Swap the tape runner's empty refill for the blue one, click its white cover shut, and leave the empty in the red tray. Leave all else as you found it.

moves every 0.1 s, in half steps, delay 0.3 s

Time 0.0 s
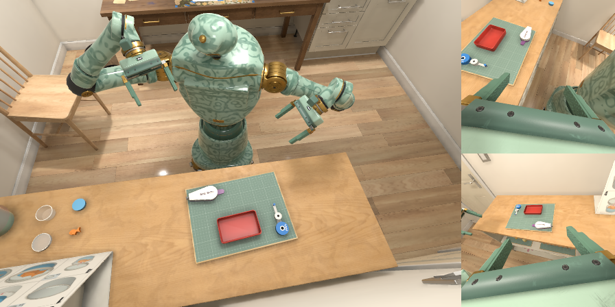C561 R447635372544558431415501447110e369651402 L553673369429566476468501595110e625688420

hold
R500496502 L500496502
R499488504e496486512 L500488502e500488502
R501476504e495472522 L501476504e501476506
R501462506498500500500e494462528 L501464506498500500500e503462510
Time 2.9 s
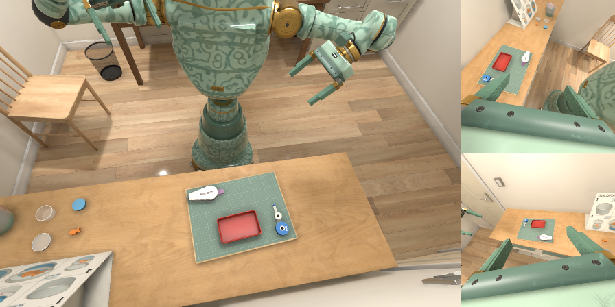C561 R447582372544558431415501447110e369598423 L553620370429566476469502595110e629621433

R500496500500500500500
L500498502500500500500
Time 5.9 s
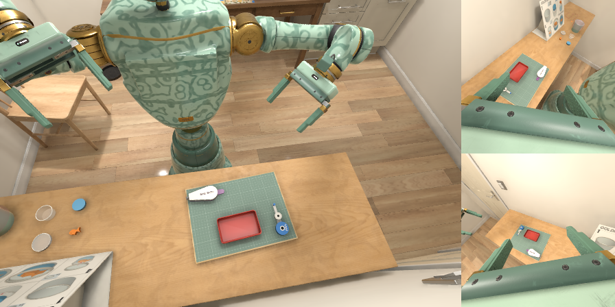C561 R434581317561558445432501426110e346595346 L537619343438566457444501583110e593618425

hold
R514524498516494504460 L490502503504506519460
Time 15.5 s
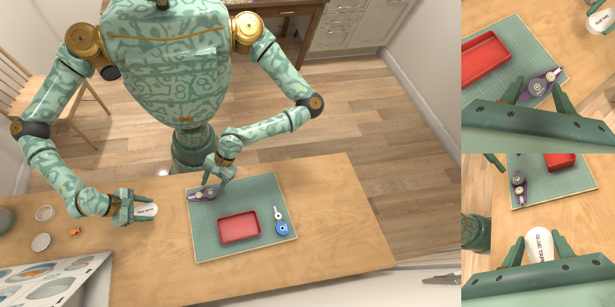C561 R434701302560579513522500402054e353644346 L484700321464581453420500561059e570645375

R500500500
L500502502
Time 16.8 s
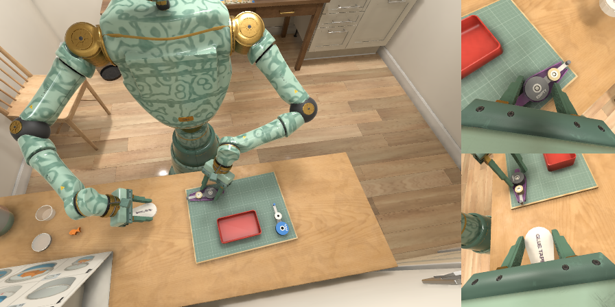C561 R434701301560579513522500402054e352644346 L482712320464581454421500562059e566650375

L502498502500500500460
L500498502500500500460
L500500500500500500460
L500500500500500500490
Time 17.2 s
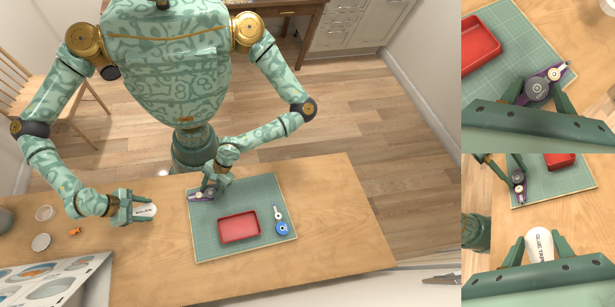C561 R434701301560579513522500402054e352644346 L482712320464581454421500562059e566650375

L500496500500500500490
L500480500500500500490
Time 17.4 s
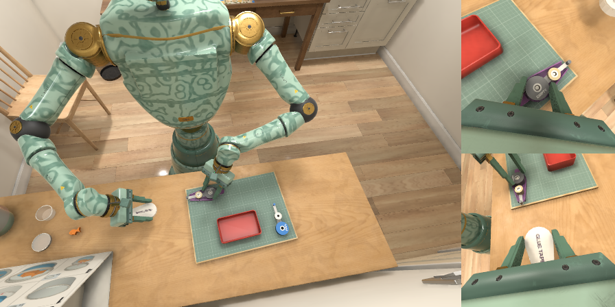C561 R434701301560579513522500402054e352644346 L482712320464581454421500562045e566650376

L500462500
L504452499
L509452493
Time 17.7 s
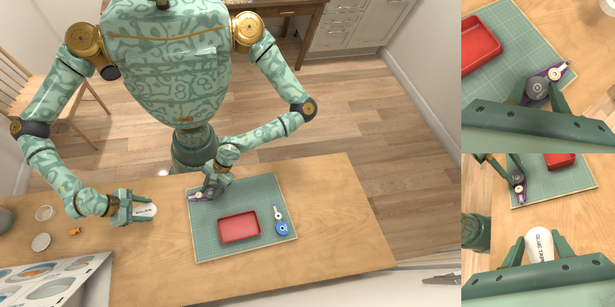C561 R434701301560579513522500402054e352644346 L482712320464581454421500562045e566650375

L523458481500494502500
L541466465500486502500
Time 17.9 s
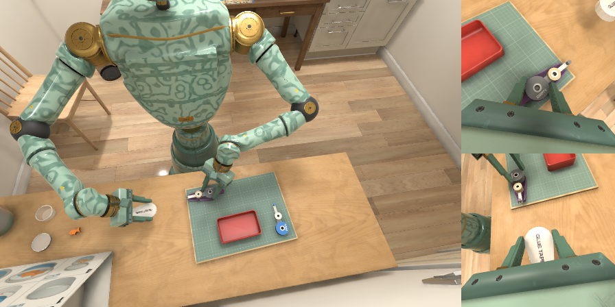C561 R434701301560579513522500402054e352644346 L482708320464581454421500562045e567648375

L563472448500478500500
L581478438500476500500
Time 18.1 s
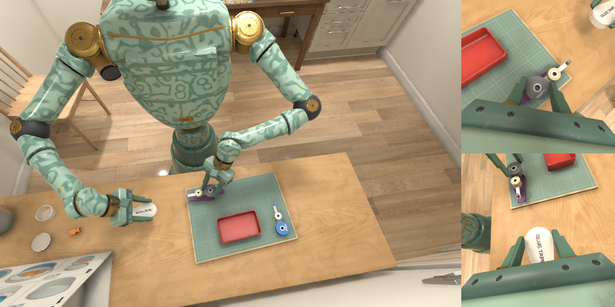C561 R434701301560579513522500402054e352644346 L483703320464581454421500562045e568646374

L588488431500474500500
L592498429500472500500
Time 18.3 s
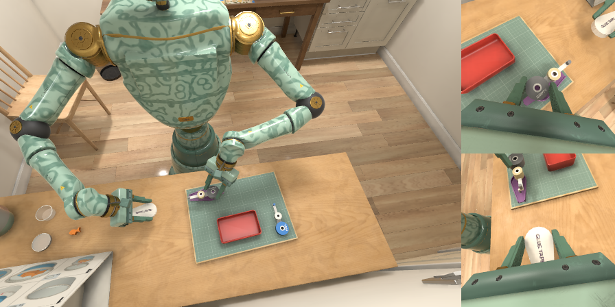C561 R434701301560579513522500402054e352644346 L487700316465581452419500558045e570643375

L588508431498472500500
L581514438498474498500
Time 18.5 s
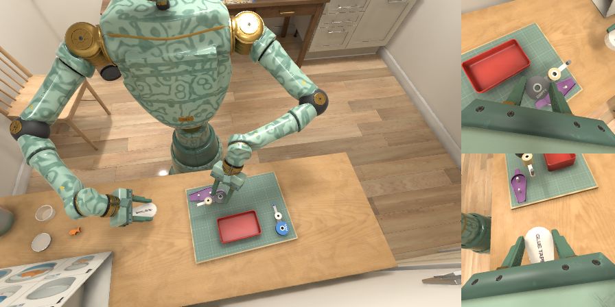C561 R434701301560579513522500402054e352644346 L495697310470581450414500551045e572640375

L560514453500480498500
L538508471500488500500
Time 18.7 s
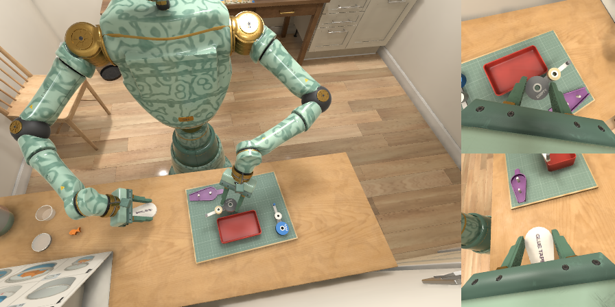C561 R434701301560579513522500402054e352644346 L504697302475581447409499542045e574638376

L518504488
hold
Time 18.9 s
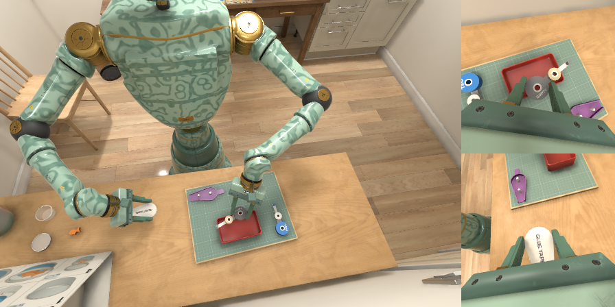C561 R434701301560579513522500402054e352644346 L513699295480581445406500533045e574638376

L500500502
hold
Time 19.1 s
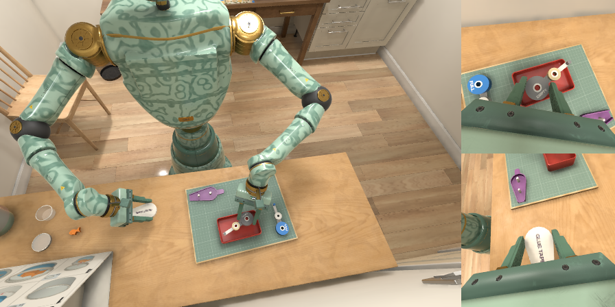C561 R434701301560579513522500402054e352644346 L517700291483581444404500529045e573638375

L498502500
L496516501
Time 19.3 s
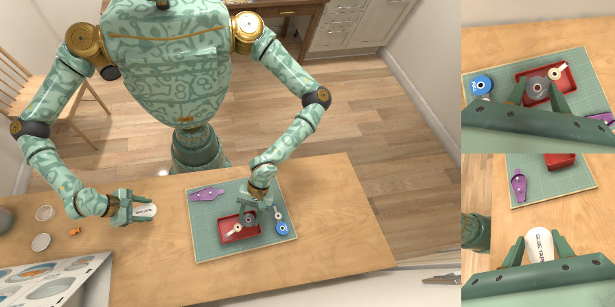C561 R434701301560579513522500402054e352644346 L518700291483581444404500528045e573638375

L494534503
L494540503
L498538502
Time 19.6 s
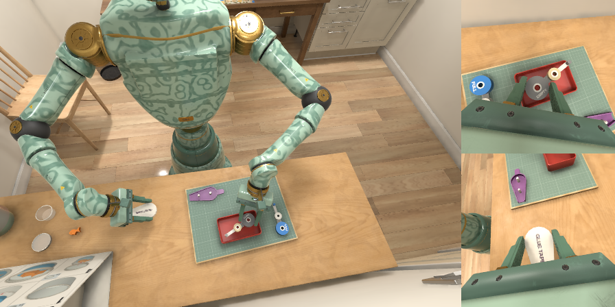C561 R434701301560579513522500402054e352644346 L518700291483581444404500528045e573638375

L500534502
L500528502
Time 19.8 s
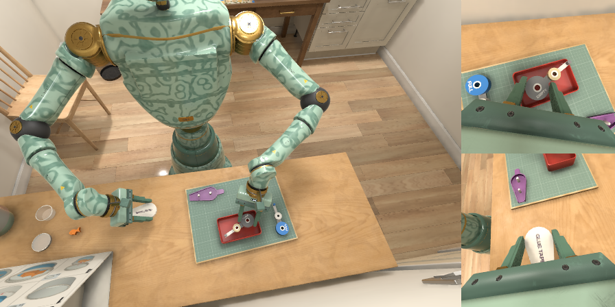C561 R434701301560579513522500402054e352644346 L517704291483581444404500529045e572640375

L500516502
hold
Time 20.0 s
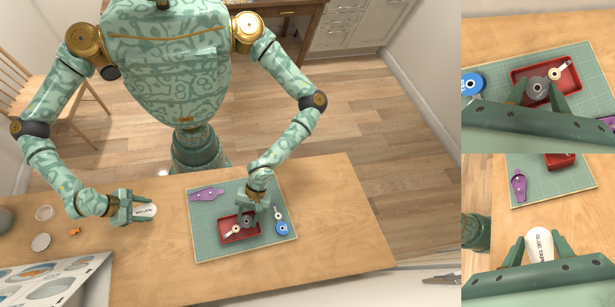C561 R434701301560579513522500402054e352644346 L517708291483581444404500529045e571642375

hold
hold
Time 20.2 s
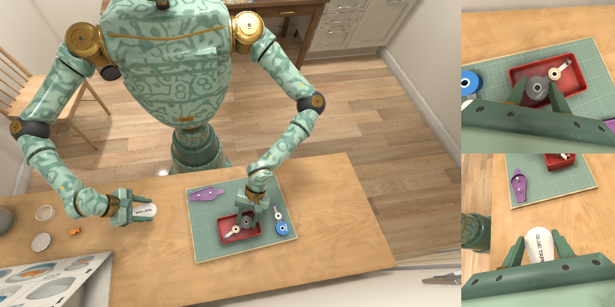C561 R434701301560579513522500402054e352644346 L516711291483581444404500529045e570644375

hold
hold
L502500500
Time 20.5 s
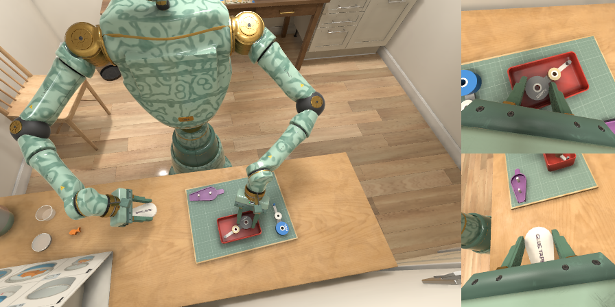C561 R434701301560579513522500402054e352644346 L517712291483581444404500529045e570644375

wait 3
L500500502500502500510
L500500502500502500508
hold
L500498500
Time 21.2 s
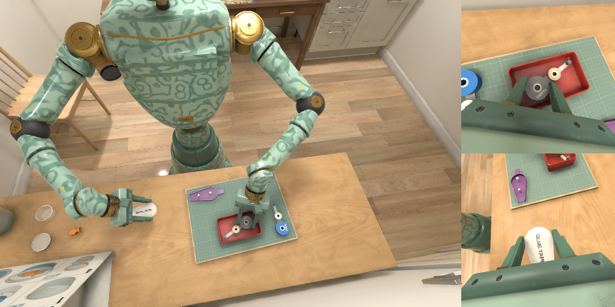C561 R434701301560579513522500402054e352644346 L517712291483581444404500529045e570644375

L500494500
L500488500
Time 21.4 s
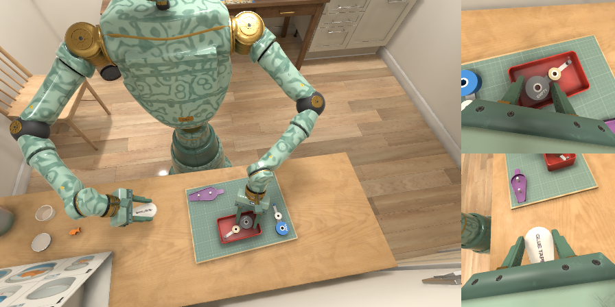C561 R434701301560579513522500402054e352644346 L517712291483581444404500529054e570644375

L500474500
L504454501
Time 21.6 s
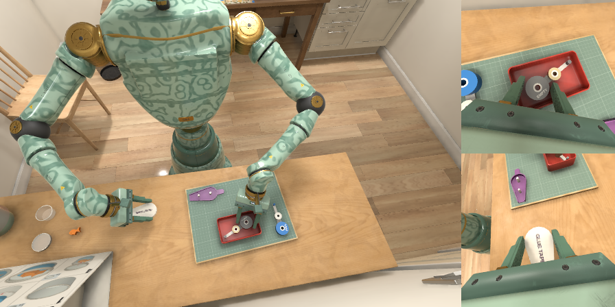C561 R434701301560579513522500402054e352644346 L517712291483581444404500529053e570644375

L520444503498496500500
L548446506498492500500
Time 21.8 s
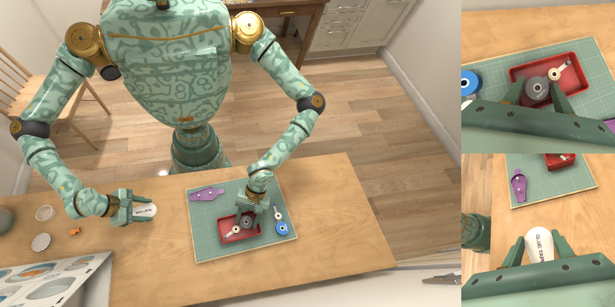C561 R434701301560579513522500402054e352644346 L517711291482581444404500529053e571643375

L577464510498490502505
L601478511496488501500
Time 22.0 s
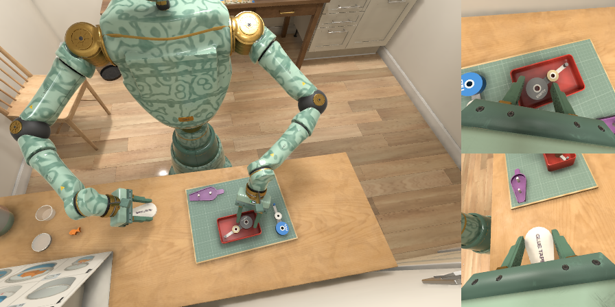C561 R434701301560579513522500402054e352644346 L517707291483581444404500529053e572641376

L611494512496486501500
L611508512496484499500
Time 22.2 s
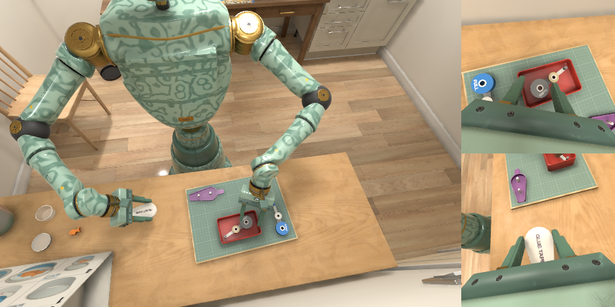C561 R434701301560579513522500402054e352644346 L521701292484580443404500527053e575638378

L593516510498486500500
L567514509498490500500
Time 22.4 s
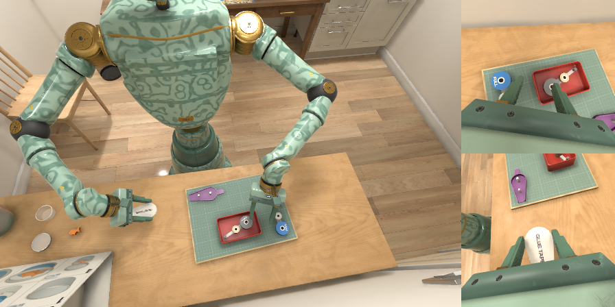C561 R434701301560579513522500402054e352644346 L532699292486580441403500523058e579636383

L538508505
hold
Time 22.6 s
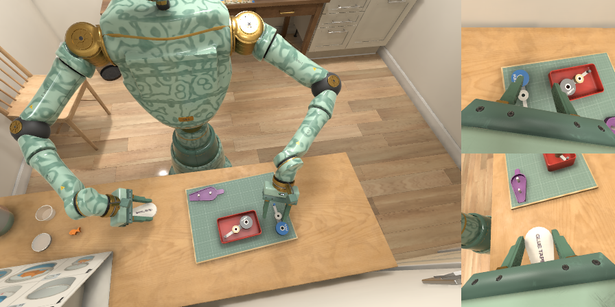C561 R434701301560579513522500402054e352644346 L543699293489579439401500517058e583634388

hold
L500500502
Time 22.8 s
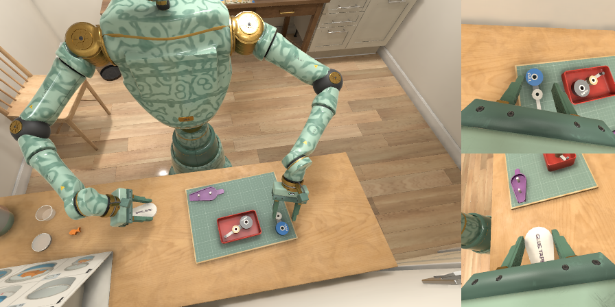C561 R434701301560579513522500402054e352644346 L551701294491578439401500513058e584634391

hold
L497508490
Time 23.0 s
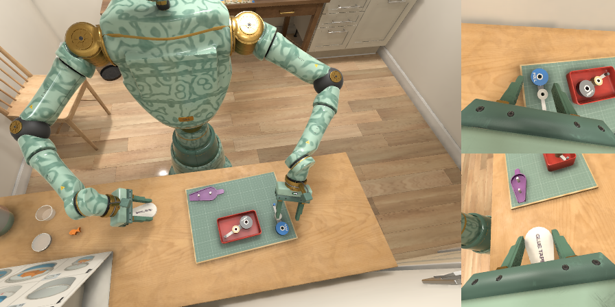C561 R434701301560579513522500402054e352644346 L553701294492578438401500513058e584634391

L490520466500502500500
L486532456
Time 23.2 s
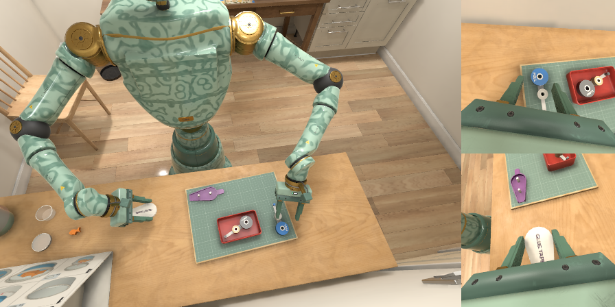C561 R434701301560579513522500402054e352644346 L553702294492578438401500513058e584634391

L487536460500502500500
L491536477
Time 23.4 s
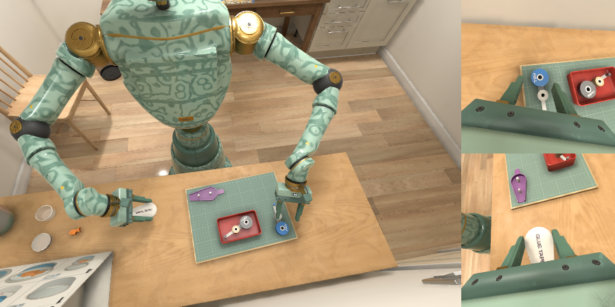C561 R434700301560579513522500402054e352644346 L552703293492578438401500513058e584634391

L497534492
L498526500
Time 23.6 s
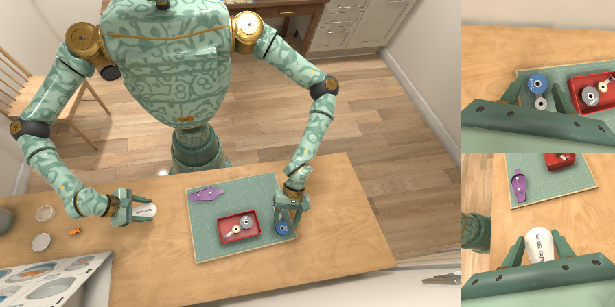C561 R434701301560579513522500402054e352644346 L551707288491578439401500514058e581636386

L500514500
hold
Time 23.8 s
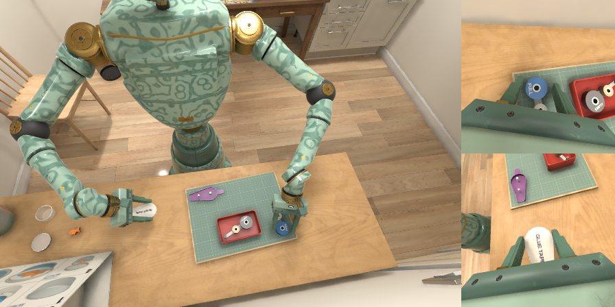C561 R434701301560579513522500402054e352644346 L550710286491578439401500514058e578639383

hold
hold
